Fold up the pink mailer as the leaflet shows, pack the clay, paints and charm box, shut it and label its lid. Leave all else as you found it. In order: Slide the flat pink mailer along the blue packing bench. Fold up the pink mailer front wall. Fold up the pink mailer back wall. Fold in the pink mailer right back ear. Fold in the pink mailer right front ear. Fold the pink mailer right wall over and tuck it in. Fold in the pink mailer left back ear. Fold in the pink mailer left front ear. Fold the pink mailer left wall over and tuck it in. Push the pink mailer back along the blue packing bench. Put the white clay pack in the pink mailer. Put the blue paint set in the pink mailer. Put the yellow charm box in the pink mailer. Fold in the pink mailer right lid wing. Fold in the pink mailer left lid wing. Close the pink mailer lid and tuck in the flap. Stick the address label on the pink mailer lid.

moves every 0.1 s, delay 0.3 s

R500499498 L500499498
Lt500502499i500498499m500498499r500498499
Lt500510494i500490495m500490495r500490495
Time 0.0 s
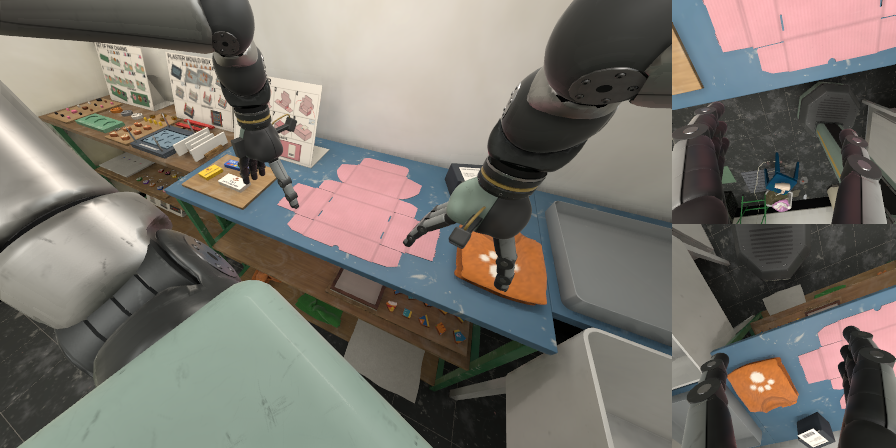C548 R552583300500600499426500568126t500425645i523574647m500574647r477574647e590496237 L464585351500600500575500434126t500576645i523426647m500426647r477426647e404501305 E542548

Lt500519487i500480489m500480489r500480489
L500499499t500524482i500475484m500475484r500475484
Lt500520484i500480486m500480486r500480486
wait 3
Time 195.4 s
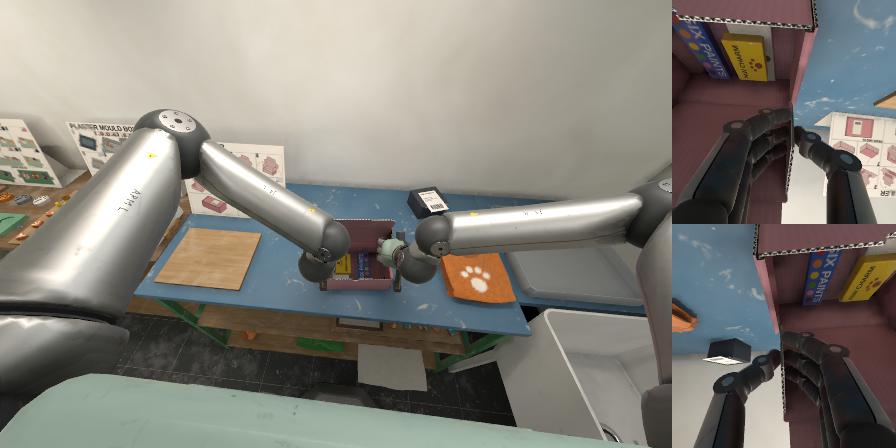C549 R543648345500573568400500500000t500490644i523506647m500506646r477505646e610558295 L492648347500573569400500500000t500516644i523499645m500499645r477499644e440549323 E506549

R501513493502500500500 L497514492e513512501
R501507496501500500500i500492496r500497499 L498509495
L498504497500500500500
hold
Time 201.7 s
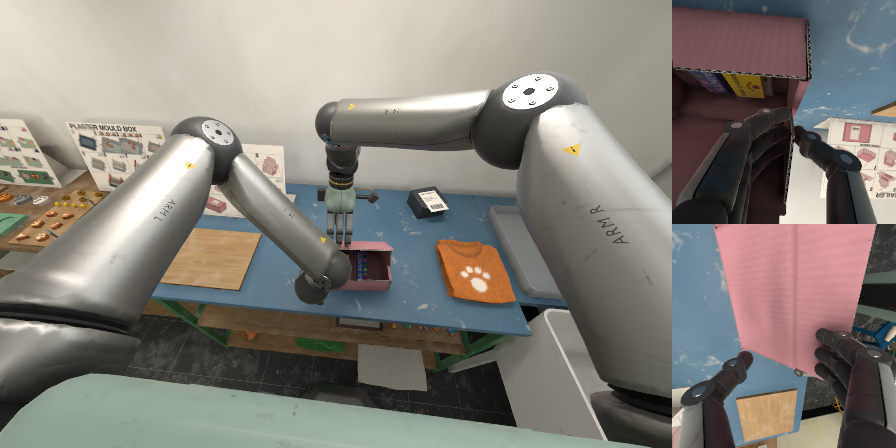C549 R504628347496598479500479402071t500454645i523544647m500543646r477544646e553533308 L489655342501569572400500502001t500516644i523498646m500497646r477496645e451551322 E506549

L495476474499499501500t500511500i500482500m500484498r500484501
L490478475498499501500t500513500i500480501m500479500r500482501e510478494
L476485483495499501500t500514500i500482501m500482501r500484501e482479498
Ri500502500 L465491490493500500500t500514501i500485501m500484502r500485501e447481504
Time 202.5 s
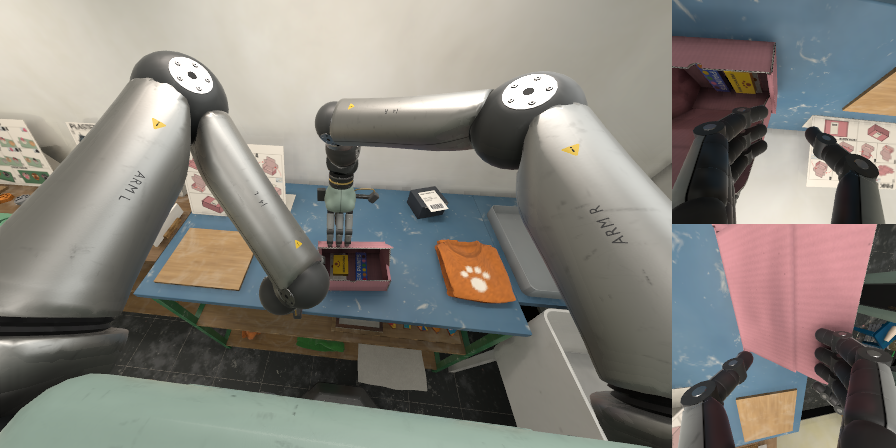C549 R503628347496598479500479402071t500454645i523544647m500543646r477544646e553533308 L478641327502576565400501502048t500536645i523471647m500471647r477471646e453532319 E506549

L490498505494501488500t500513500i500488500m500488500r500488500
L490499505494501488500t500513500i500488500m500488500r500488500
L488499506492501486500t500514500i500488500m500488500r500488500e423521449
L487500510488500482500t500513500i500488500m500488500r500488500e432521442
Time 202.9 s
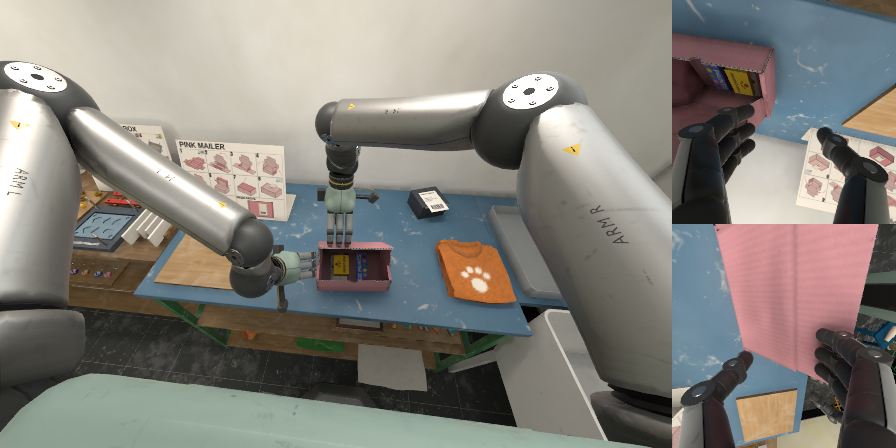C549 R504628347497598479500479402071t500454645i523544646m500543646r477544646e554533308 L472641329515581557401517502075t500550645i523456647m500457647r477457647e413533314 E506549

L485501513485499479500t500511500i500488500m500488500r500488500e441528440
L484503514484499477500t500510501i500488500m500488500r500488500e456532447
L487506516478497476500t500507501e474529466
L493509518472494477500t500506500e493525492
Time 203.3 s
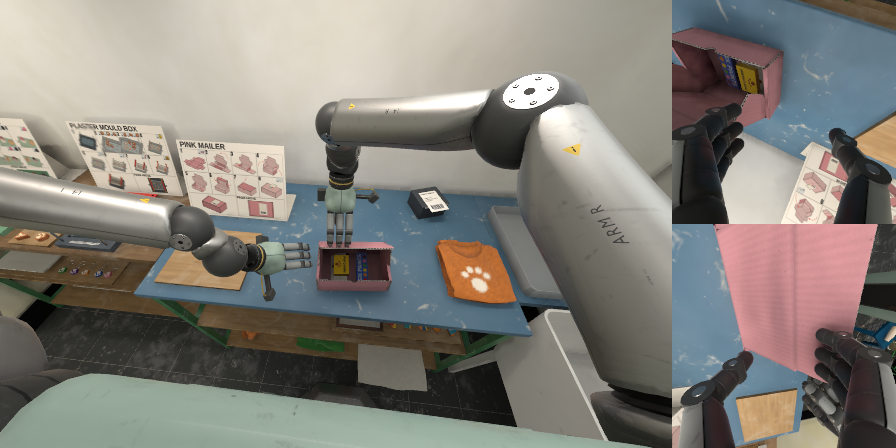C549 R504628347497598479500479402071t500454645i523544646m500543646r477544646e554533308 L466641333534583545408539498104t500565645i523442647m500443647r477442647e380541294 E506549

L500512519467492479500t500501499e509518514
Ri500502500 L507514518465491481500t500499499
L513515518463490484500t500498499
L516518517461489485500t500498499
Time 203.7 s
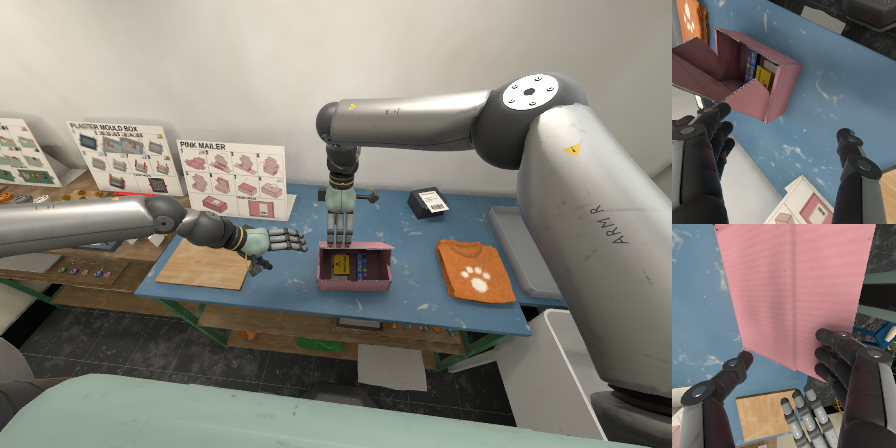C549 R504628347497598479500479402071t500454645i523544646m500543646r477544646e555534308 L462645340559578521427563473123t500573646i523432647m500432647r477432647e368554279 E506549

L519518516461489486500
L519518516460489486500t500499500
Ri500501501 L519518517460489485500
L519518517460489485500
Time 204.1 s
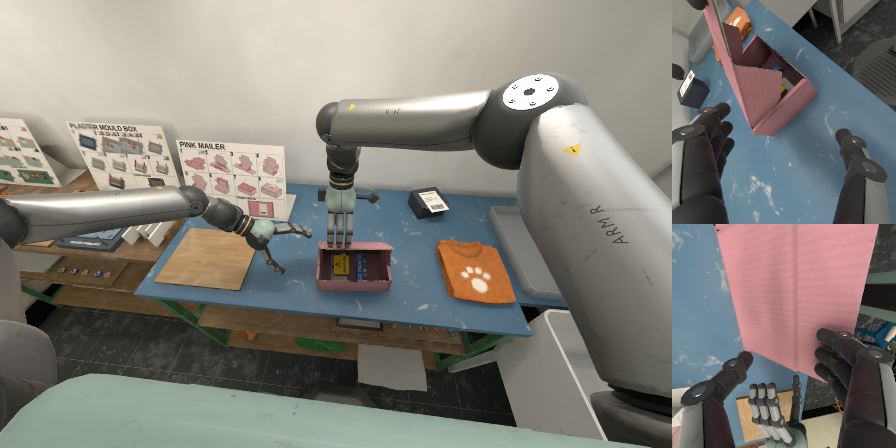C549 R504628347497598479500479402071t500454645i523545646m500543646r477544646e554534308 L467652347577563491450551430121t500571645i523432647m500432647r477432647e377561293 E506549

L519518516460489486500
L518517515463489487500e553554508
L512512509475492491500e538538502
Ri500501500
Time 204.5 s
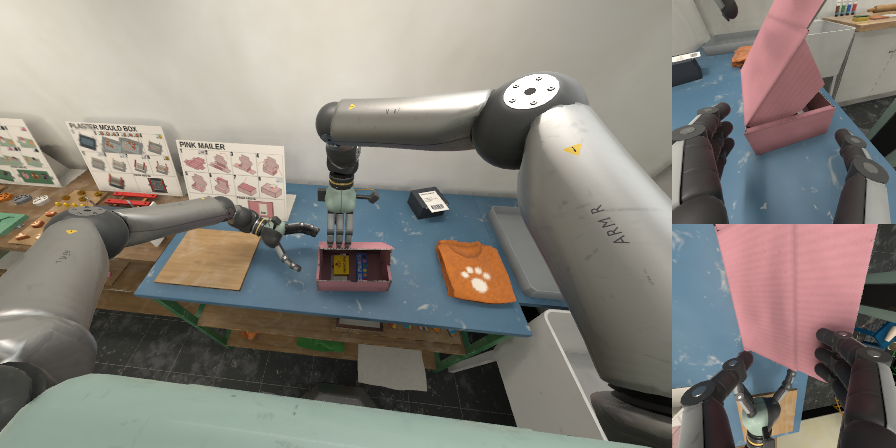C549 R504628347497598479500479402071t500454645i523545647m500543646r477544646e554533308 L475660354591533474470508405120t500570645i523432647m500432647r477432647e395580304 E506549

hold
hold
L501499499
Ri500501499 L501499499500500500500
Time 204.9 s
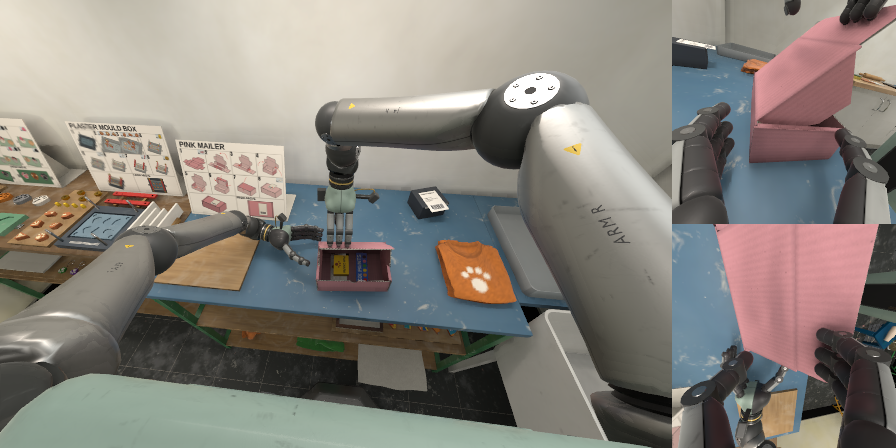C549 R504628347497598479500479402071t500454645i523545647m500543646r477544646e554533307 L479663357596515475478483404120t500570645i523432647m500432647r477432647e410595306 E506549

R500499498501500500500 L505500497
R496495497503501500500 L513501490500499500500
R493493496504502500500 L519501486500498500500
R496495496502501500500 L520501488
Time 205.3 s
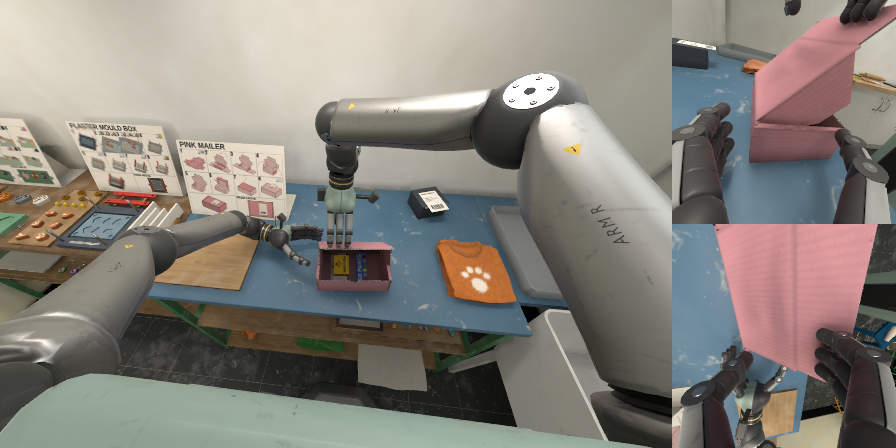C549 R504628347497598479500479402071t500454645i523544647m500543646r477544646e554533308 L479663358596515475478483404120t500570645i523432647m500432647r477432647e410595306 E506549

L520501493
L517501494
R502503496 L512500494
R501510486
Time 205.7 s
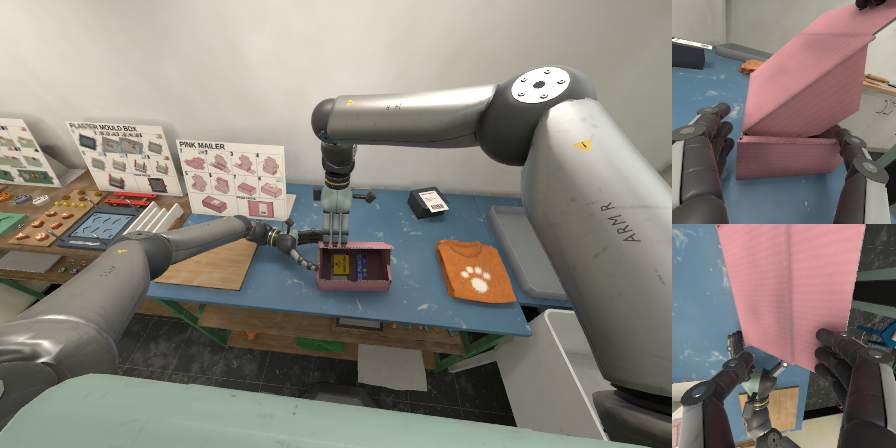C549 R502626347497598483499483402071t500454645i523544646m500543646r477544646e555532308 L487664354596515477480483404120t500570645i523432647m500432647r477432647e407596304 E506549

R501514479504500500500i500501501
R501512478514500500500i500502501
R501509480522500500500 Lt500499500
R501511482526500501500
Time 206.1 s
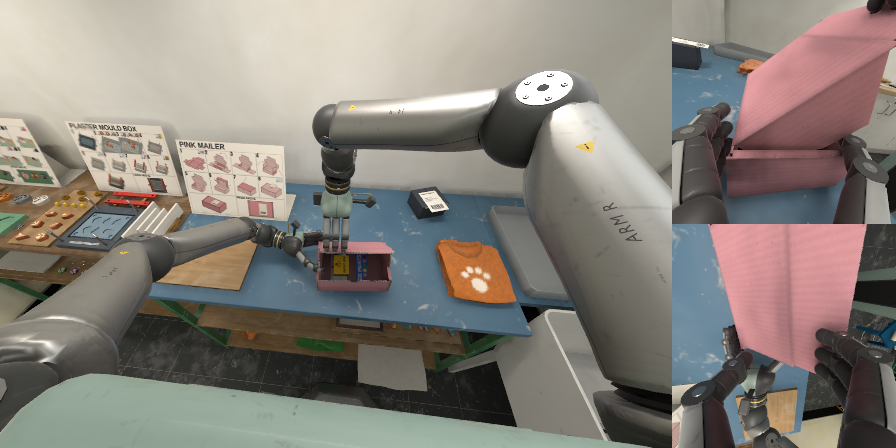C549 R502629343497599483499483401071t500454645i523544646m500543646r477544646e556533308 L490665352596515477480482404120t500570645i523432647m500432647r477432647e408597303 E506549

R500514486526500501500i500503501
R500516491526500501500e498500500
R500517496525500501500
R500516501521500501500i500506501 Lr500503501
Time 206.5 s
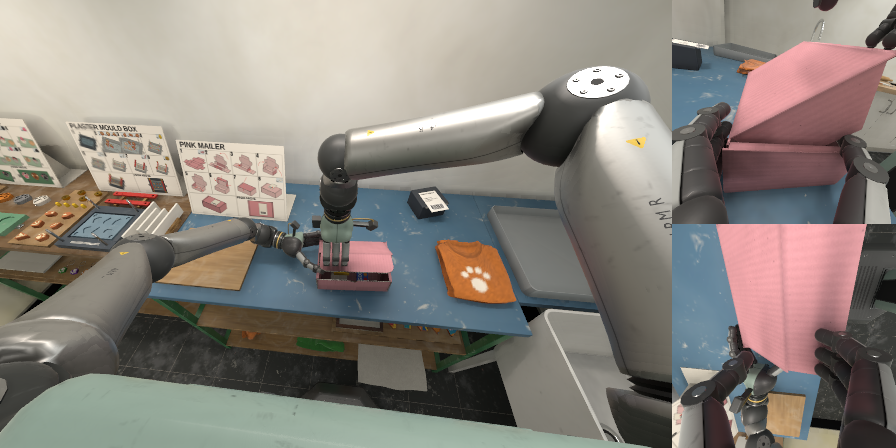C549 R502634337497599514499514401071t500454645i523543646m500543646r477544646e567532308 L490665352596515477480484403120t500570645i523432647m500432647r477430646e408598304 E506549

R500516506517500501500i500506501 Lr500504501
R501513512514500501500
R502510513511500500500
R502505508 Lr500505502
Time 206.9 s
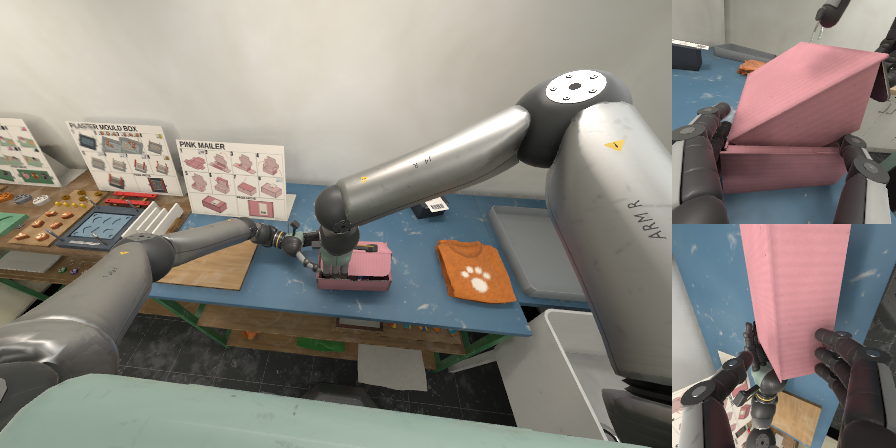C549 R501640337497589545500545411071t500454645i523544647m500544646r477544646e564533308 L490665353596515477480484403120t500570645i523432647m500432647r477430646e408598304 E506549

R501502504503501500500i500499500m500500501
Rm500500501 Lr500506502
Ri500498500m500500501
Ri500498500
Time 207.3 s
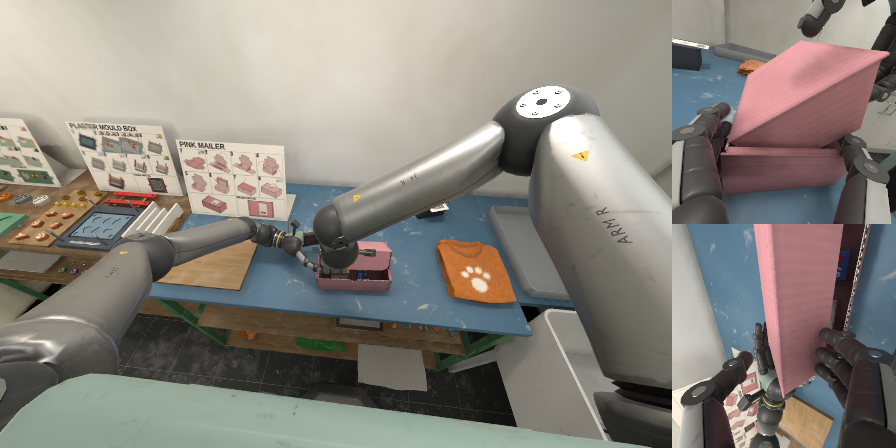C549 R501643341497584555500555416072t500454645i523548647m500544646r477544646e560537309 L490665353596515477480483404120t500570645i523432647m500432647r477430646e408597304 E506549

Ri500497499 Lr500507502
R502500501 L499499498
R503499502501501500500i500497500 L492500498
R504499503i500497500 L486500499r500508502
R503500503501501500500i500496500 L482500499
R502505501i500499500 L485500499
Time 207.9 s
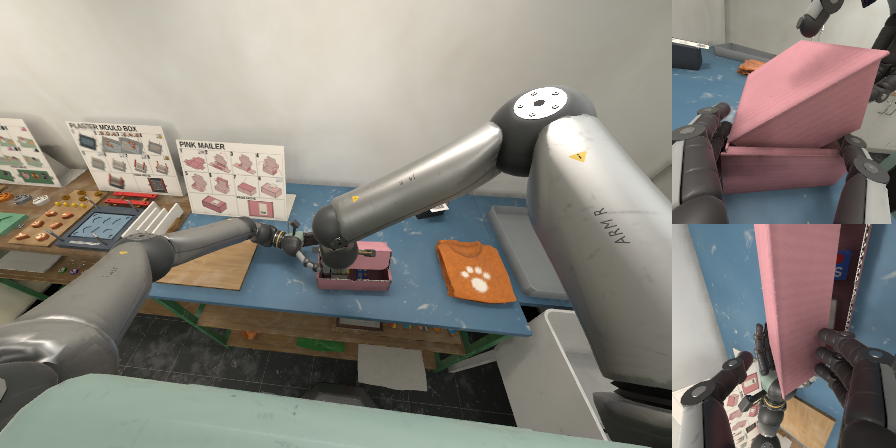C549 R501643341497583555499555417072t500454645i523546646m500545647r477544646e560537309 L490665353596515477480483404120t500570645i523432647m500432647r477430646e408597304 E506549

R502512498m500499500 Lr500507501
R501517496
R501517496r500499501 L501499498
R501515497 L500499498
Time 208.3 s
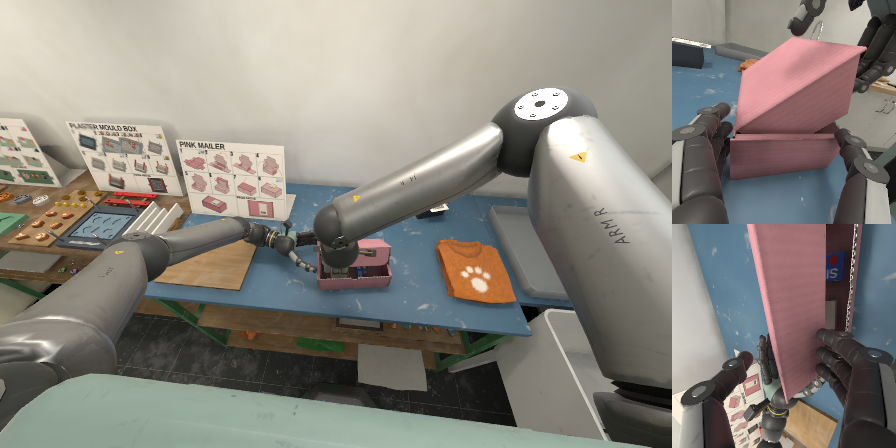C549 R502644342498583556498556417072t500454645i523544646m500545647r477545646e560538309 L484665353596515477480483404120t500570645i523432647m500432647r477432647e406596303 E506549

R501512495499500500500 Lr500501500
R501509494497500500500 Lr500499500
R501506496496500500500 Lr500498500
R501505499493500500500t500504500r500500499 Lr500498500
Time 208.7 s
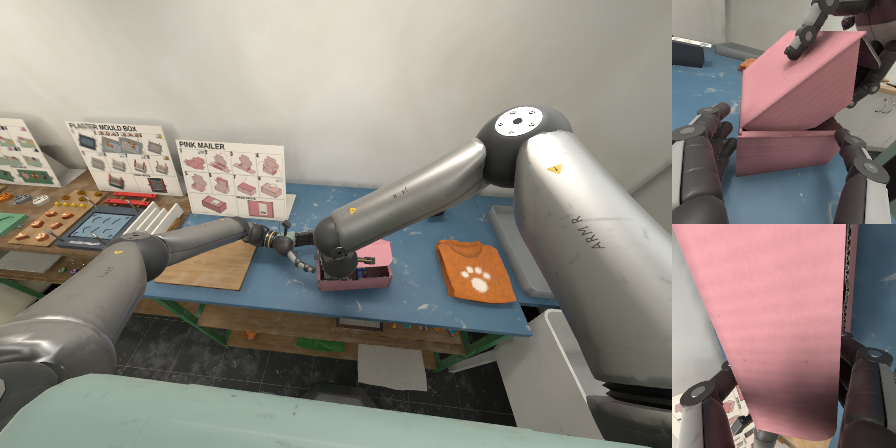C549 R502651340498583556498556417074t500453645i523544646m500544647r477544647e558543310 L483665353596515477480483404120t500569645i523432647m500432647r477437647e406596303 E506549

R501506502485500500500t500509500i500497500m500498499r500499499 Lr500498500
R502507505480500500500t500515500i500495500m500496500r500496500e514501500 Lr500498500
R502508507477500501500t500522500i500493500m500495500r500494500e512502500
R502511505479500501500t500526501i500493500m500493500r500492500 Lr500499500
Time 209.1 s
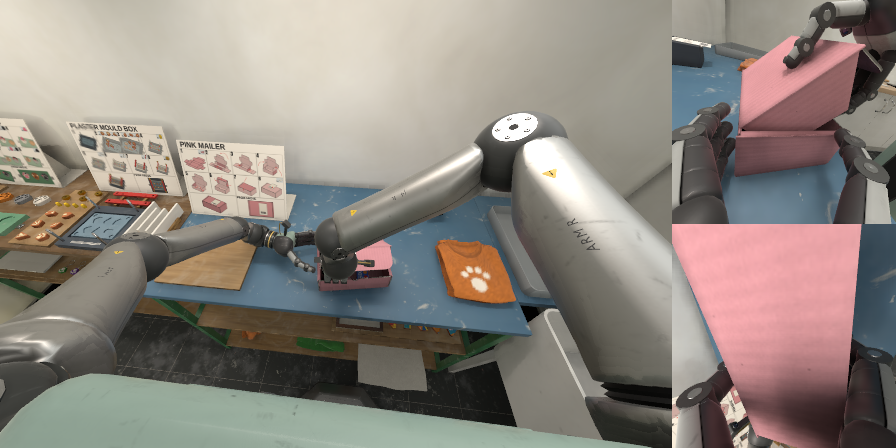C549 R502653339498585552498552415079t500448644i523544646m500544647r477545647e560544311 L483665353596515477480483404119t500569645i523432647m500432647r477434647e406596304 E506549

R503513502484500500500t500526501i500496500m500494500r500494500 L501500500r500501500
R503514499t500525502i500499500m500497500r500497500
Rt500523502i500502500m500500501r500500501 Lm500506502r500504501
Rt500522503i500503500m500501500 Lm500507502r500505501
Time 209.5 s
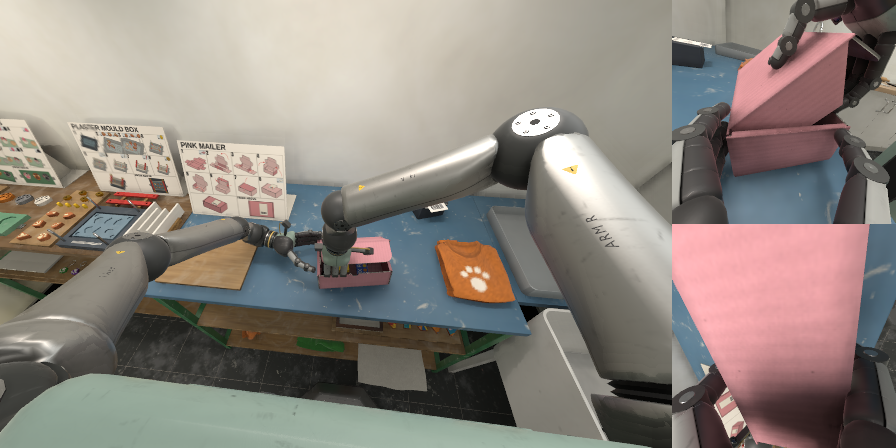C549 R502653342497594533498533406086t500439642i523539646m500542646r477542646e564543311 L483665354596516477480483404122t500569645i523432647m500429646r477429646e406597305 E506549

Rt500520503i500504500m500502500r500501500 Lm500508502r500506502
Rt500519503r500501500
R504509499492499500500t500512502i500502500 Lm500509503r500507502
R504500500495496499500t500502500i500499500m500499500r500499500 Lm500510503
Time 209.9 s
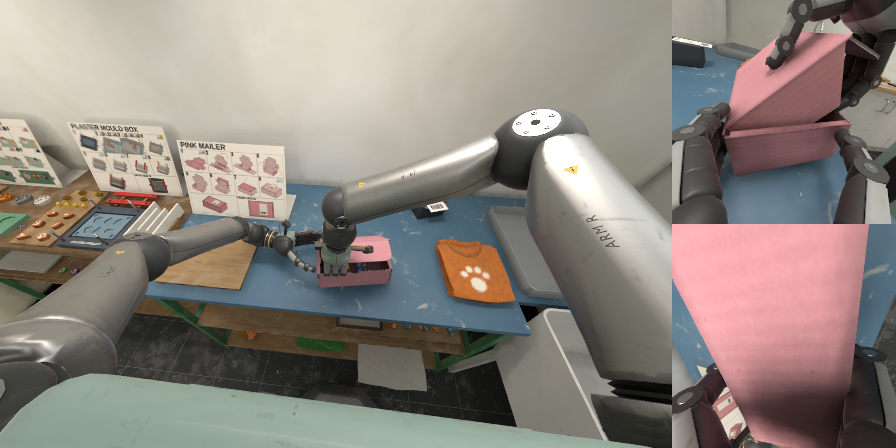C549 R502653342497595532498532405086t500437642i523538646m500541646r477542646e564543311 L483665354596516477480483403124t500569645i523432647m500427645r477429646e406597305 E506549

R504493499499494499500t500499500i500499500 Lm500510503r500507502
R503492494502494500500i500499500m500499500r500499500 Lm500508502
R503492489502496500500t500498500i500501500m500501500r500501500 Lm500498500r500499500
R502491486t500499500i500504500m500504500r500504500 Lm500496499
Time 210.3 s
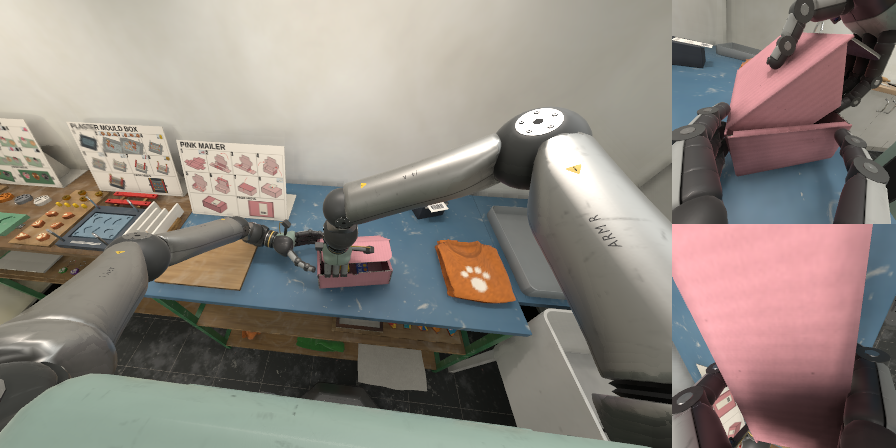C549 R502653342496595532500532405088t500436642i523540646m500543646r477544646e565542310 L483665354596515477480483404121t500569645i523432647m500431646r477431646e406597304 E506549

R501489485497499500500t500499501i500508500m500508500r500508500 Lm500495499r500497499
R501487485492500500500t500500502i500514500m500512500r500511500 Lm500497499
R502486487488500499500t500499503i500516500m500513500r500512500
R502486490484500499500t500497503i500514500m500512500r500511500
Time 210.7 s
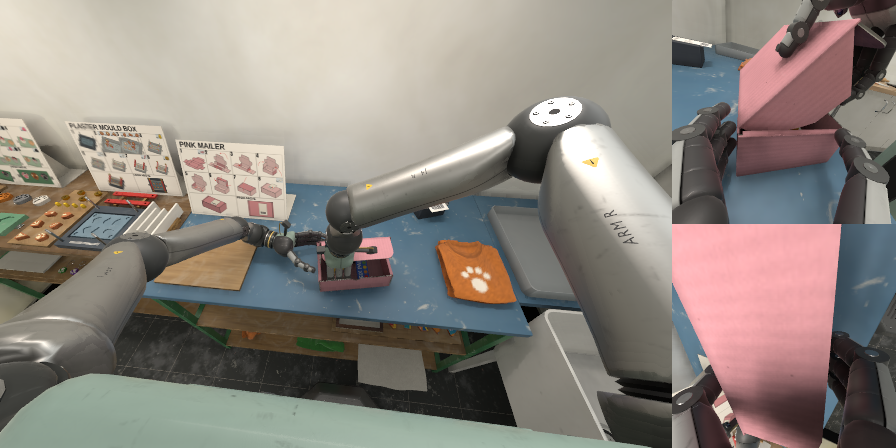C549 R503650338495593535506536407091t500434641i523540646m500543646r477544646e566539309 L483665353596515477480483404117t500569645i523432647m500435648r477434647e405596303 E506549

R502486492482500499500i500509500
R502485496481500499500t500499502
R501486499480500498500
R501488501481500498500t500502501
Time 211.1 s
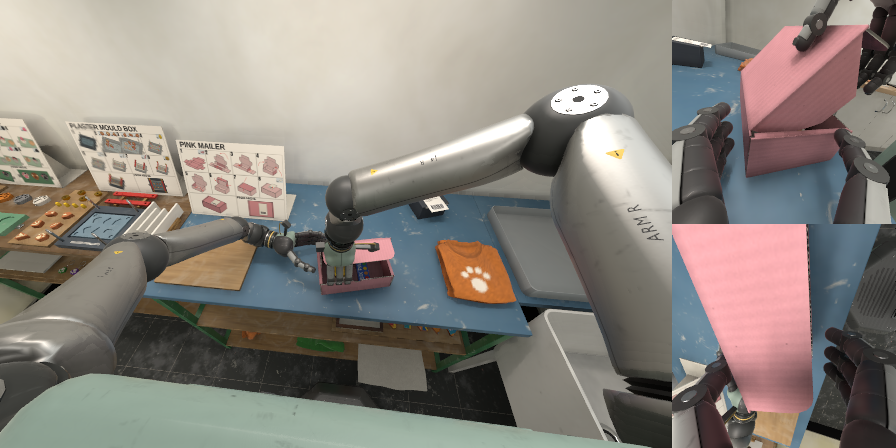C549 R503644332495598519506520402107t500432643i523556646m500556646r477557646e569536308 L483665353596515477480483404119t500569645i523432647m500432647r477432647e406596303 E506549

R500491501484500499500t500503501
hold
R501499498498499500500
hold
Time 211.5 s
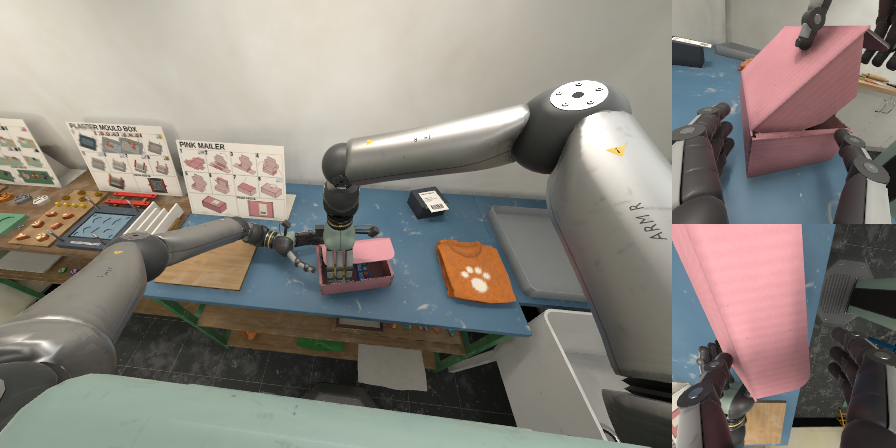C549 R503638331497600491506491401112t500430645i523560647m500560646r477561646e566536308 L483665353596515477480483404119t500569645i523432647m500432647r477432647e406596303 E506549

R501499498500500500500
hold
hold
Rt500502500
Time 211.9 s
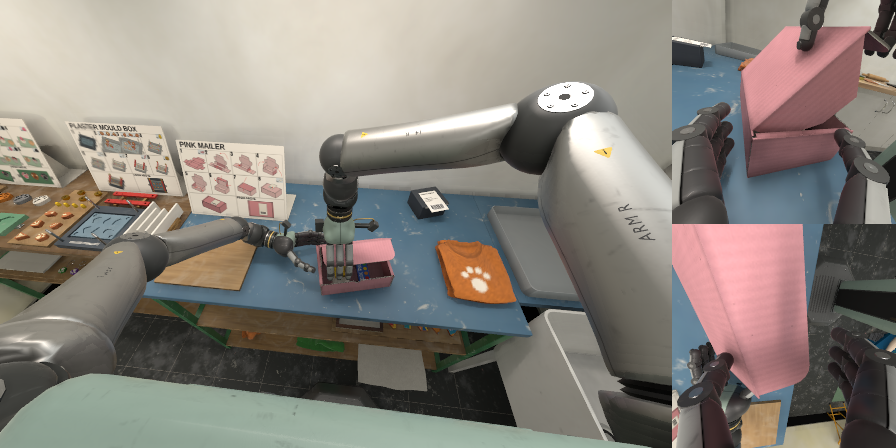C549 R503637331498599483507484402112t500431645i523560647m500560646r477561646e564536308 L483665353596515477480483404119t500569645i523432647m500432647r477432647e406596303 E506549

R502499499499498500500t500502500i500496500m500495500r500496500
R504498501497494500500i500493500m500492500r500492500
R504498503496493500500t500502500i500490500m500489500r500489500
R502497503496496499500i500489500m500488500r500489500
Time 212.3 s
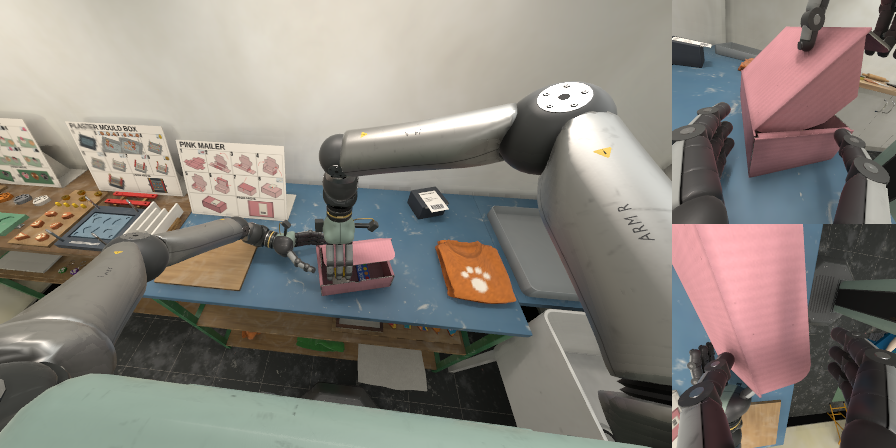C549 R503637331498599483507484402111t500432645i523560647m500560646r477561646e564536308 L483665353596515477480483404119t500569645i523432647m500432647r477432647e406596303 E506549

R501497503496499499500i500488500m500488500r500489500
R500497502496500500500i500488500m500488500r500488500
R500497502497500500500i500488500m500488500r500488500
R501498502497500499500i500488500m500489500r500488500
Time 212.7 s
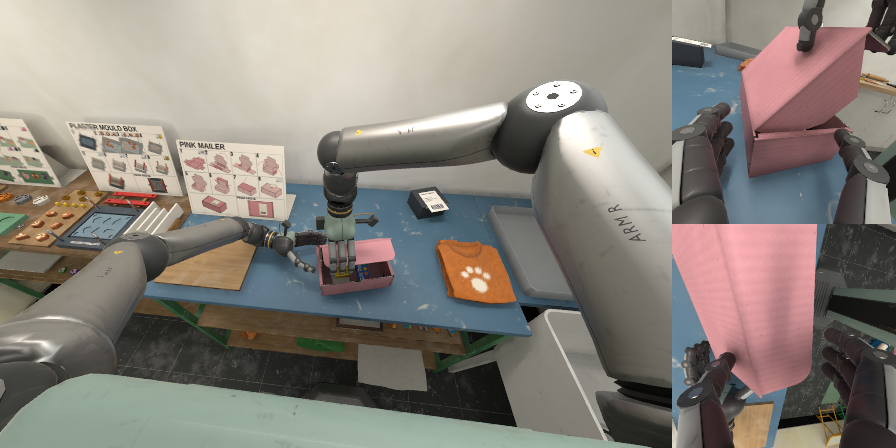C549 R504637333500598478514478403099t500433645i523551646m500550646r477551646e560535308 L483665353596515477480483404119t500569645i523432647m500432647r477432647e406596303 E506549

R501498503t500515501i500496500m500496500r500497500
R500499502499500500500t500519501i500497500m500497500r500497500
R500499502499500500500t500518500i500498500m500497500
R501500502t500515500i500494500m500495500r500495500
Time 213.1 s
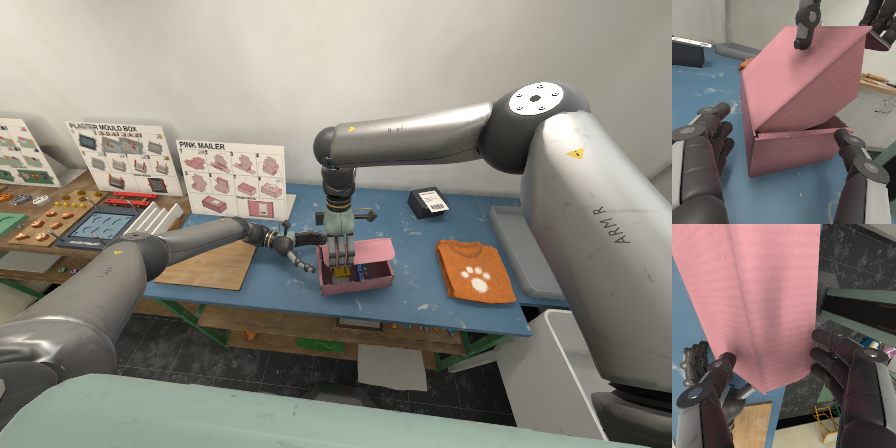C549 R504635334500596473514473405085t500434645i523538646m500536646r477537646e556536308 L483665353596515477480483404119t500569645i523432647m500432647r477432647e406596303 E506549

R501501502501500500500t500507499i500495500r500496500
R501501502t500505500i500495500m500495500r500496500
R501502502502500501500t500504500i500495500m500495500r500496500
R500504501503500501500t500504500m500498500
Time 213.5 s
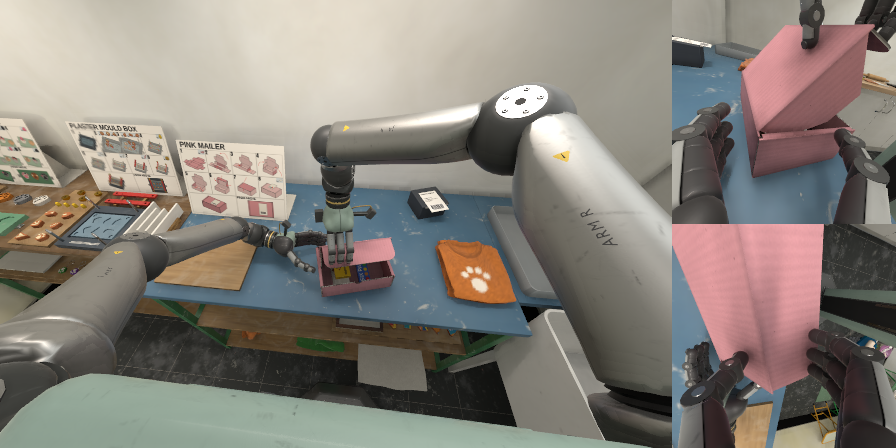C549 R503635336501596471513471405065t500450646i523535647m500533646r477534646e554536308 L483665353596515477480483404119t500569645i523432647m500432647r477432647e406596303 E506549

R501506500506500501500
R502509498512500502500t500503499i500496499m500497499r500498499e518497500
R502512497515500502500t500504499i500495499m500494499r500496499e523498500
R501512498515500502500i500494499
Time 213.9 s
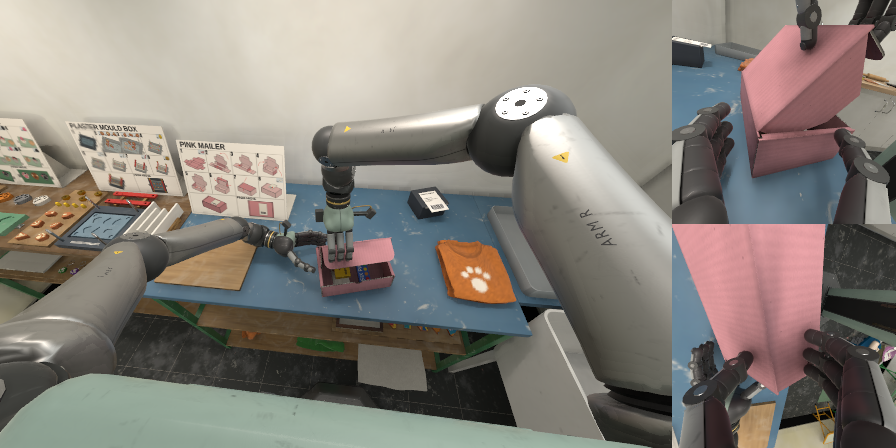C549 R503636337500597474514474404056t500455646i523531647m500529646r477530646e555537309 L483665353596515477480483404119t500569645i523432647m500432647r477432647e406596303 E506549

R500512500511500502500t500503500m500494500r500496500
R500512502507500502500t500503500i500495500m500494500r500496500
R500513504504500501500
R500512505
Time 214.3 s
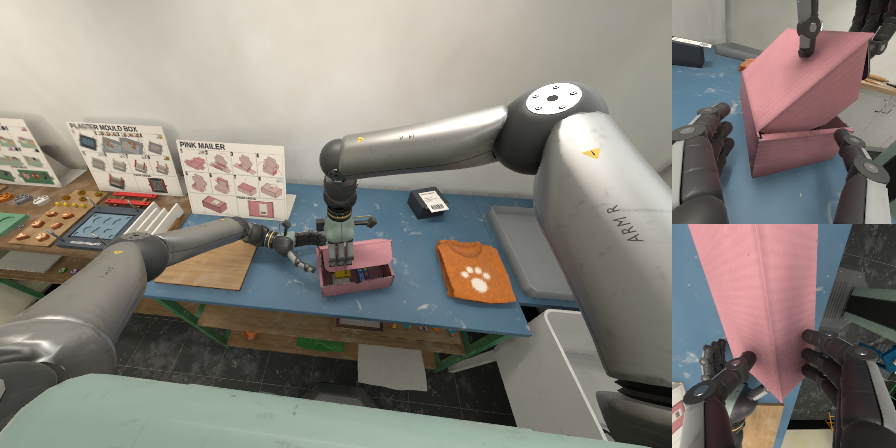C549 R503641337498600493514493401051t500459645i523528646m500527646r477527646e563536309 L483665353596515477480483404119t500569645i523432647m500432647r477432647e406596303 E506549

R500511505t500502500m500497500
R501508503
R502506501
hold
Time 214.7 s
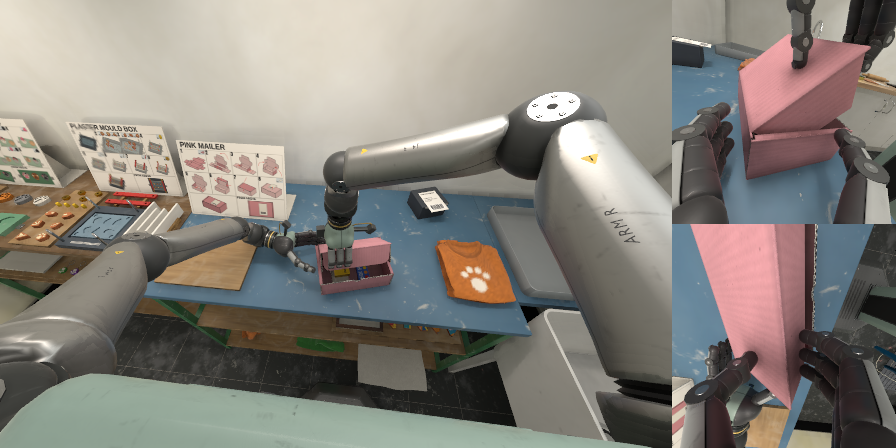C549 R503646339497600500514500401047t500460645i523526647m500525646r477525646e564539309 L483665353596515477480483404119t500569645i523432647m500432647r477432647e406597303 E506549

Rt500500501
Rt500499501r500498500
Rt500497501i500498499m500497499r500499500
R502505499501500500500
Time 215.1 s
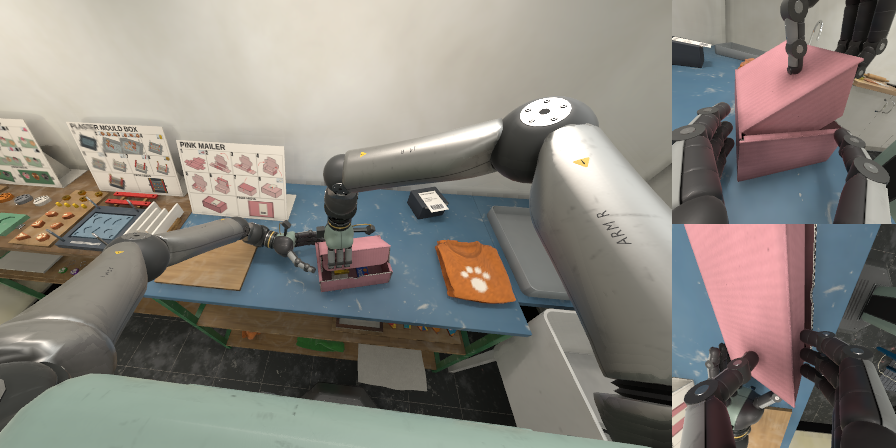C549 R503648340496600501514501401047t500461644i523526647m500526647r477525646e563540310 L483665353596515477480483404119t500569645i523432647m500432647r477432647e406597304 E506549

R502508497504500501500t500496500i500499499r500499500
R502510495508500501500i500499500
R502511493510500502500t500502500i500498500m500496499r500498500
R502512493510500502500t500504500i500497500m500495499r500497499
R502512494510501502500
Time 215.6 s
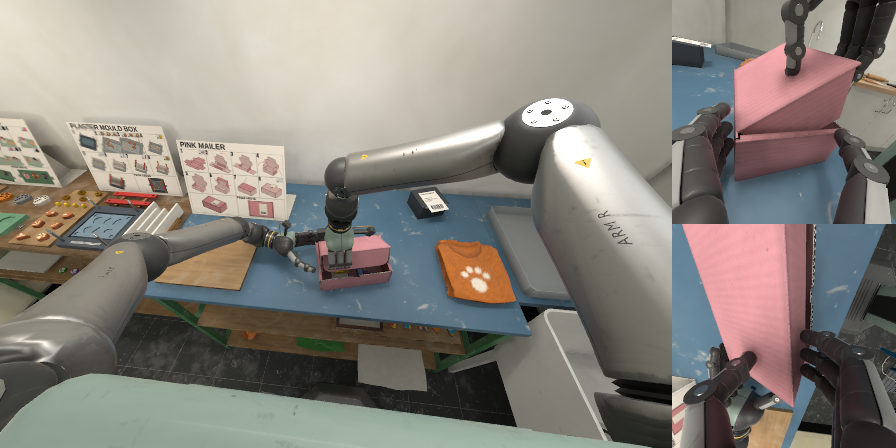C549 R503649340496600504514505401050t500459645i523527646m500526647r477526646e565540310 L483665353596515477480483404119t500569645i523432647m500432647r477432646e406597303 E506549

R502511495509501501500t500505500i500497499m500495499
R502510496509500501500
R501509497507500501500r500497500
R501508497505500501500i500498500
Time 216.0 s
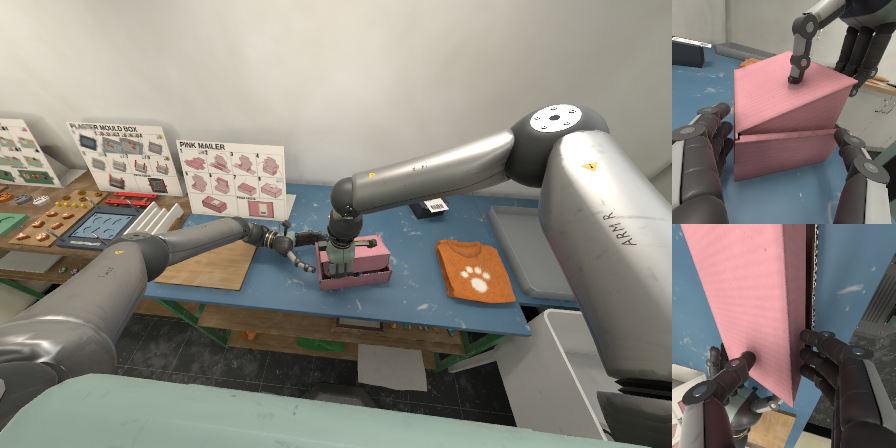C549 R503653338493598519514520403049t500458644i523526647m500525647r477525646e568542310 L483665353596515477480483404119t500569645i523432647m500432647r477432646e406597303 E506549

R501505498504500501500
hold
hold
R501501500
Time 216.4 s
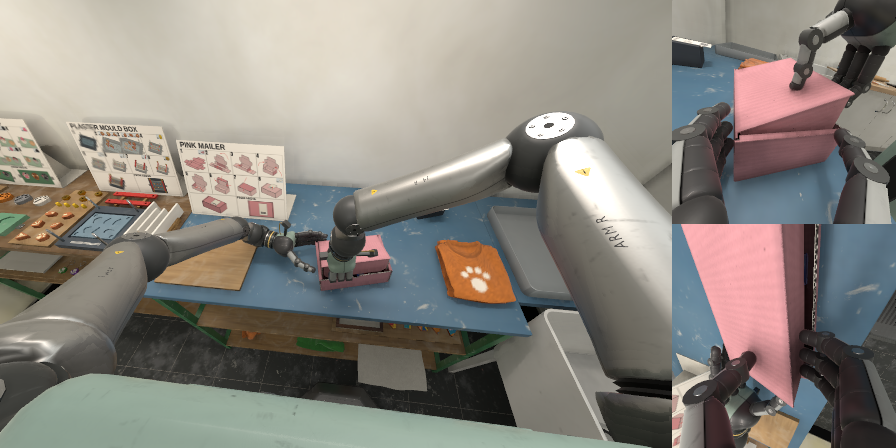C549 R503657337492595530513531406049t500458645i523525646m500525646r477525646e569544310 L483665353596515477480483404119t500569645i523432647m500432647r477432646e406597303 E506549

hold
R501500498t500502500i500499500m500498500r500499500
R501499495500499499500t500499500i500499500m500499500r500499500
R502499493499498499500i500501500m500501500r500501500
R502499492498499499500i500501500
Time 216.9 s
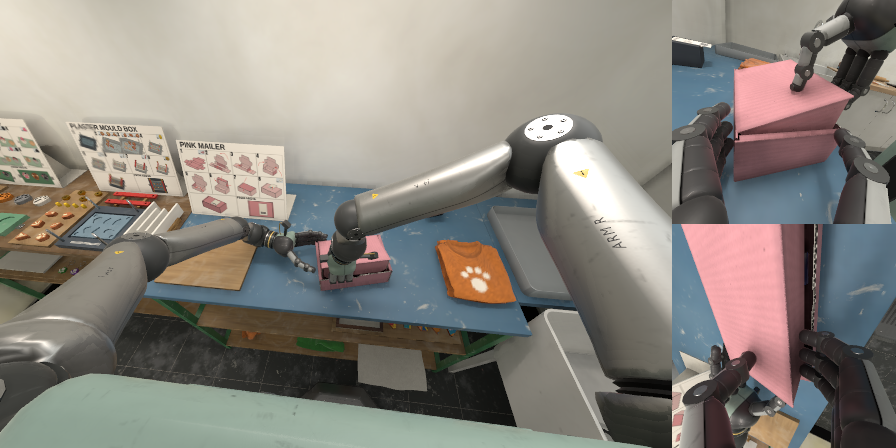C549 R503657336491594532513533407049t500458645i523525646m500525646r477525647e569545310 L483665353596515477480483404119t500569645i523432647m500432647r477432646e406597303 E506549

R502501492t500501500i500501500m500501500r500502500
R502503491498500500500t500501500i500502500m500502500r500502500
R503506490t500497500i500506500m500506500r500506500e500501500
R504509491500500500500t500494500i500512500m500513500r500512500e497505501
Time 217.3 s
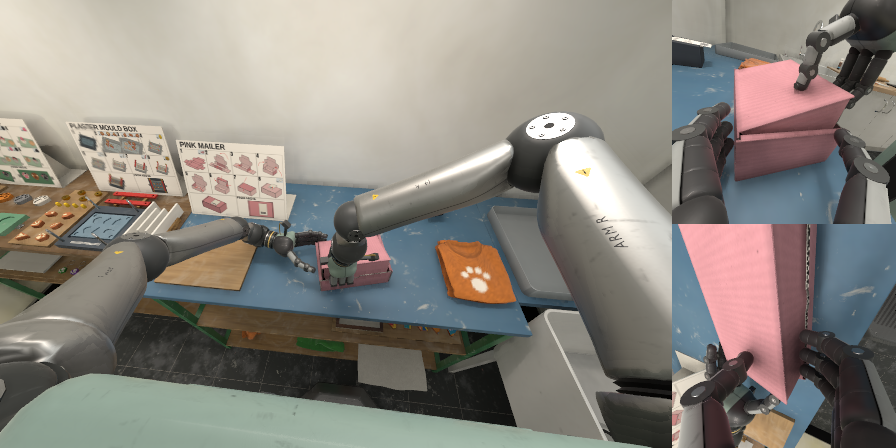C549 R504657334492595531515532406053t500455645i523526647m500525647r477525647e569544310 L483665353596515477480483404119t500569645i523432647m500432647r477432646e406596303 E506549

R504511492t500492500i500516500m500517500r500517500
R504513493501500500500
R504513495t500496501
R503511497
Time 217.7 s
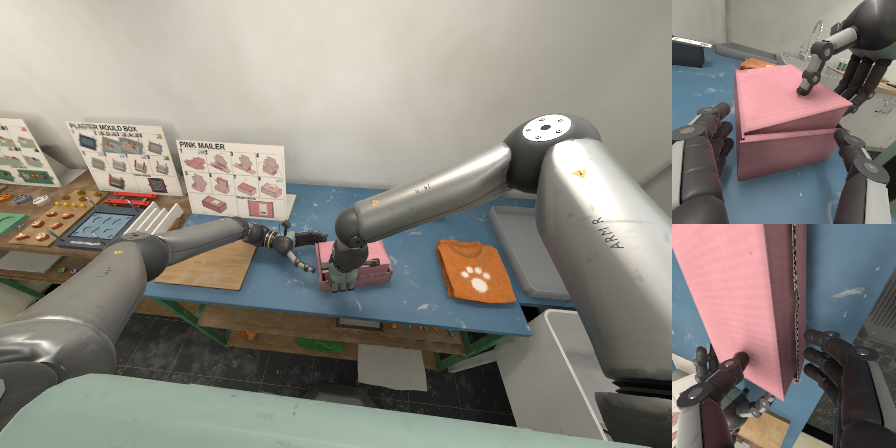C549 R504659331492595531515531406067t500449644i523534647m500533647r477533647e569545310 L483665353596515477480483404119t500569645i523432647m500432647r477432646e406597303 E506549

R502508498
R502507499500500500500t500501501
Rt500502500
R501502500t500503500
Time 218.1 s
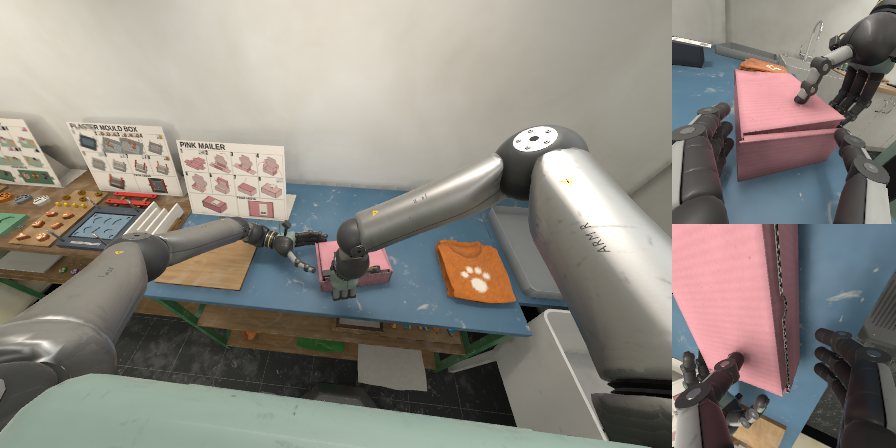C549 R505664329491594532515533407082t500443645i523543647m500544647r477544647e569548310 L483665353596515477480483404119t500569645i523432647m500432647r477432646e406597303 E506549

Rt500503500
Rt500503500
Rt500503500
hold
hold
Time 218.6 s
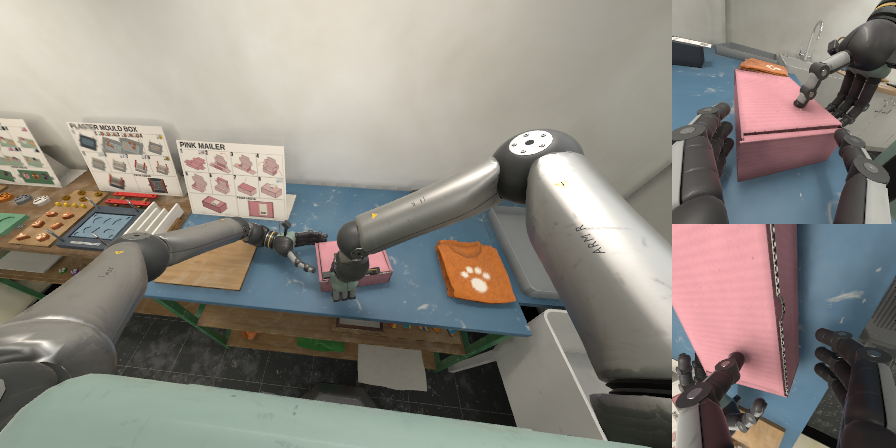C549 R505665329491594532515533407081t500445645i523544647m500544647r477544647e568550310 L483665353596515477480483404119t500569645i523432647m500432647r477432646e406597303 E506549

R502503499
R502505499
R502506499
R501504499
Rt500502501
hold
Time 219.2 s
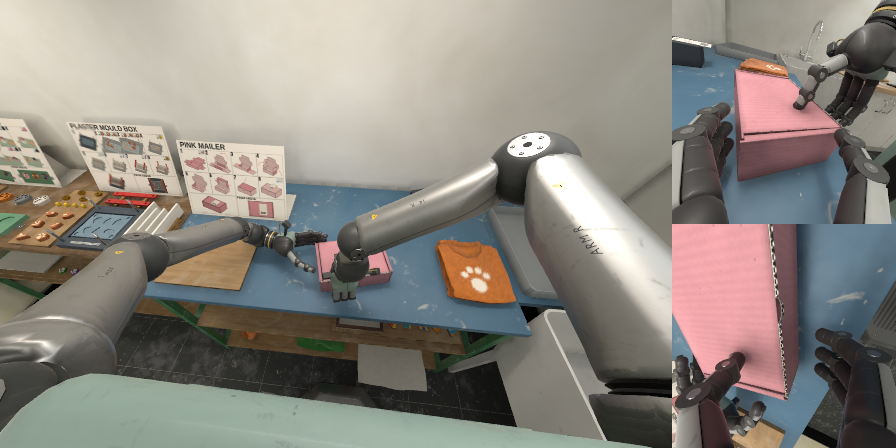C549 R505667329491594532515533407081t500445645i523544647m500544647r477544647e569551310 L483665353596515477480483404119t500569645i523432647m500432647r477432646e406597303 E506549

R501496499
R501489499t500503501
R501483499
R501482499
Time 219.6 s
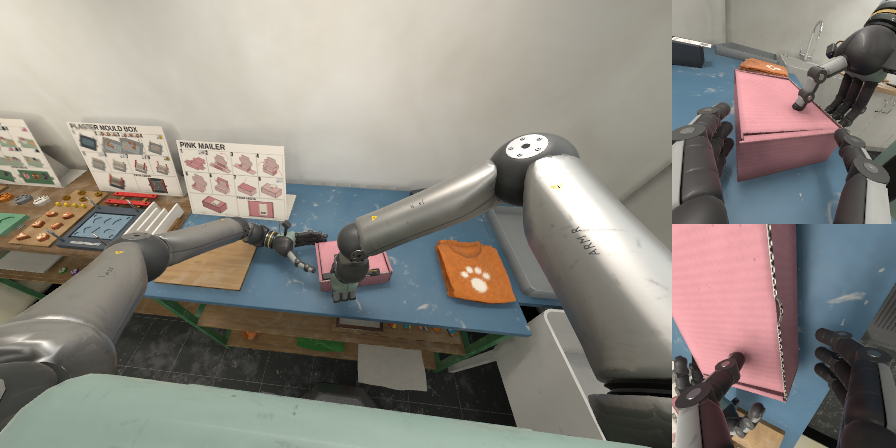C549 R505667329491594532515533407081t500445645i523544647m500544647r477544647e568551311 L483665353596515477480483404119t500569645i523432647m500432647r477432646e406597303 E506549

R501488499t500502500
hold
Rt500503499
hold
